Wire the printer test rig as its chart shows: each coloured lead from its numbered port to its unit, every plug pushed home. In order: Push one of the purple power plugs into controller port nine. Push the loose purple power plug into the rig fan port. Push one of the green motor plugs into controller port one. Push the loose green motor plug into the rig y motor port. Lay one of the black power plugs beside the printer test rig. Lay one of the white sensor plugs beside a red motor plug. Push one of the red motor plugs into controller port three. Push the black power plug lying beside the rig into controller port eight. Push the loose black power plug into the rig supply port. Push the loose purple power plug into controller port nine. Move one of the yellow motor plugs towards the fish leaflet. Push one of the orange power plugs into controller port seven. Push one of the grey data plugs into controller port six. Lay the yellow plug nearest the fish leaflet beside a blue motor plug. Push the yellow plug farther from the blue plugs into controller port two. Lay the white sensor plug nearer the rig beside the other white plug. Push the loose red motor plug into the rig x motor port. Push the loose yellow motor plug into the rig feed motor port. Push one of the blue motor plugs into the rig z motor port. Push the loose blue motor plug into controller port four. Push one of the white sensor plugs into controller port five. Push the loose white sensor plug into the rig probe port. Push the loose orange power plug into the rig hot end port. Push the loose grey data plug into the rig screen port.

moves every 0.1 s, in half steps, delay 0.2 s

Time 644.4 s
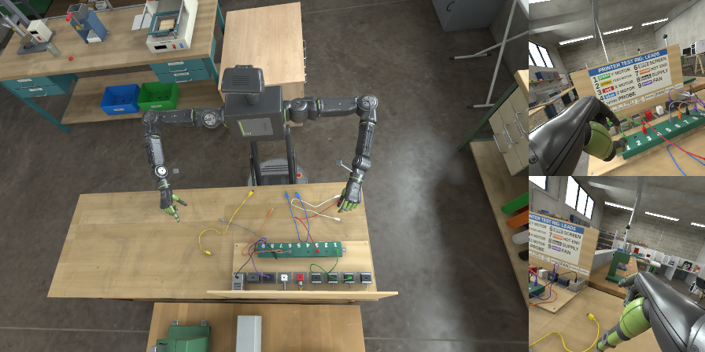C563 R347816364544579457498453412070t515489623i517605624m506544577r490540566l479539559e310775478 L538816361454579459502547588013t515473624i515433625m507456574r490459566l479461559e578780474

R505506495502500498500t500512502i500488502
R510518480507502495500
R516534462514504493500t500514501i500487501
R519548449517508489500t500510500i500489500
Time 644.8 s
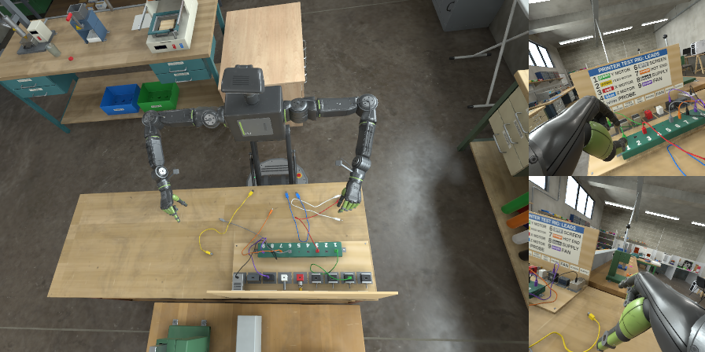C563 R348817363545579458498454411062t515494625i515598625m506543575r490540566l479539559e310776477 L538816361454579459502547588013t515473624i515433625m507456574r490459566l479461559e578780474

R522556443519510488500t500508499i500489499
R524556442521510488500t500509500i500489500
R525556440519512488500t500510500i500488500
R525556440519512488500t500510500i500488500
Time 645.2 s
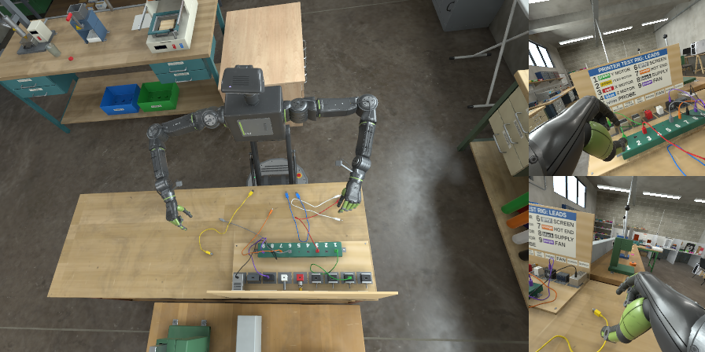C563 R352828352550580466490467406041t515507625i515584625m506543575r490540566l479539559e311790466 L538816360454579459502547588013t515473624i515433625m507456574r490459566l479461559e578780474

R524558442519512486500t500509500i500488500
R524558442517512485500t500509500i500493500
R524560442517512485500t500510500i500495500
R522562443517512485500t500501499
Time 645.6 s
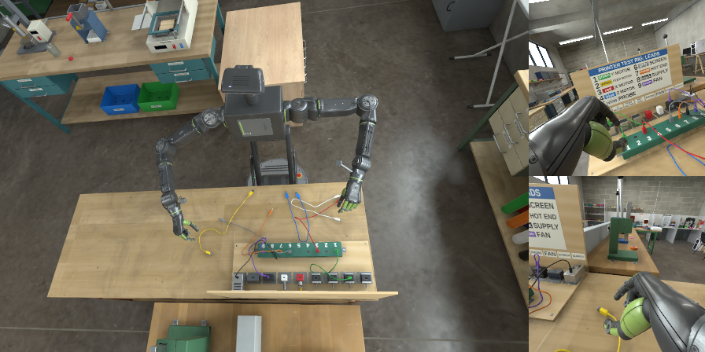C563 R358840339556579474479483404022t515519625i516569626m506543575r490540566l479539559e318803451 L538816360454579459502547588013t515473624i515433625m507456574r490459566l479461559e578780474

R518562455515512487500t500506498i500490498m500500498r500500499l500500499
R510558473511512488500t500502499i500498499m500501500r499500500l501500500
R504544493506508493500t500509499i500494499m500500499r500500499l500500499
R500522502503504496500t501513497i502491497m500500497r500500497l501500497
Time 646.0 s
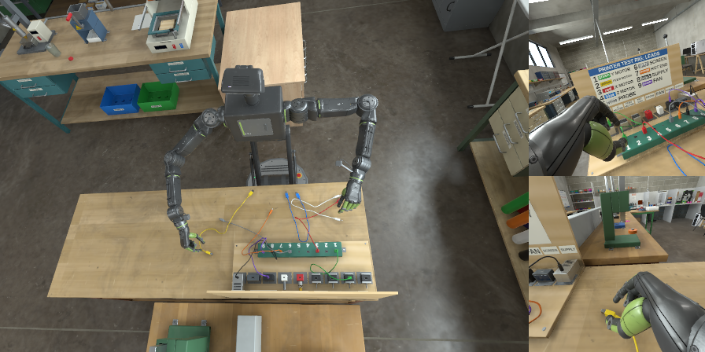C563 R363855327563575479469499405010t515527623i516561624m506543573r490540565l479539559e330813437 L538816360454579459502547588013t515473624i515433625m507456574r490459566l479461559e578780475

Rt501515496i502487496
Rt500496501i499504501m500500502r500500501l500500501
Rt499491503i498511503m500500502l500500502
Ri498511503m500500502
